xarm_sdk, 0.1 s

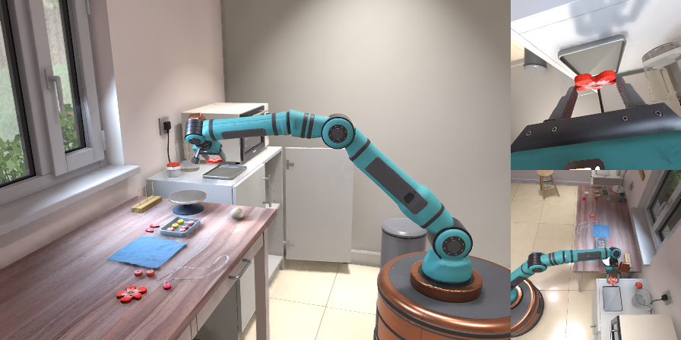R 739 -687 152, -54 -53 -65, 71 -71 0, 71. Camera 1383 1061 595, -42 -87 -26, -90 44 -3
arm.set_servo_cartesian([739.2, -686.6, 152.2, 180.0, 49.1, 44.8])
arm.set_gripper_position(551)

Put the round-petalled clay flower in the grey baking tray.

arm.set_servo_cartesian([700.1, -727.1, 129.3, 179.8, 49.2, 44.8])
arm.set_gripper_position(523)
